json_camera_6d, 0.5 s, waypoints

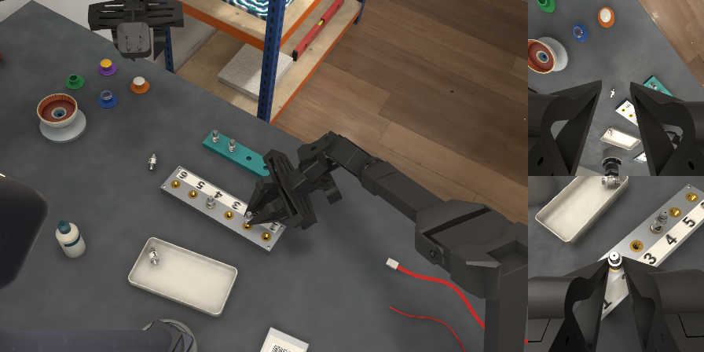R -20 74 952, -68 59 44, -34 -78 52, 15. L -214 -214 947, -7 53 84, 99 -7 13, 33. Camera 882, 8 -54 -84
{"right": {"position": [-0.020, 0.074, 0.952], "rotation": [-0.652, -0.203, -0.731, -0.339, -0.785, 0.519], "gripper": 0.015}, "left": {"position": [-0.214, -0.214, 0.947], "rotation": [-0.128, -0.843, 0.523, 0.989, -0.073, 0.125], "gripper": 0.033}}

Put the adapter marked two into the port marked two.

{"right": {"position": [-0.021, 0.077, 0.953], "rotation": [-0.652, -0.197, -0.732, -0.341, -0.786, 0.516], "gripper": 0.011}, "left": {"position": [-0.214, -0.214, 0.947], "rotation": [-0.128, -0.843, 0.523, 0.989, -0.073, 0.125], "gripper": 0.033}}
